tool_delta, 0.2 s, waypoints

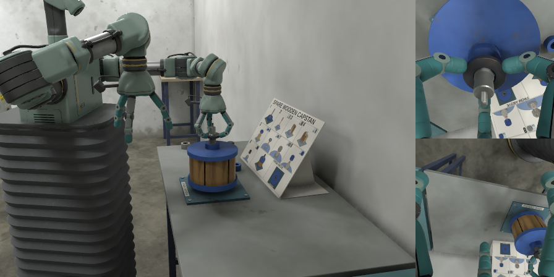R -180 272 951, 0 100 0, 12 0 99, 142, tips 0 -82 147, 71 41 147, -71 41 147. L 15 397 1281, 0 100 0, -17 0 98, 48, tips 0 32 134, 28 -17 134, -28 -17 134. Base. Camera 599, 0 30 95, 100 0 0

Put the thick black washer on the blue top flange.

R500500500500500500500 L501500506500500500485t500496499i494503498m506504498 B500500500
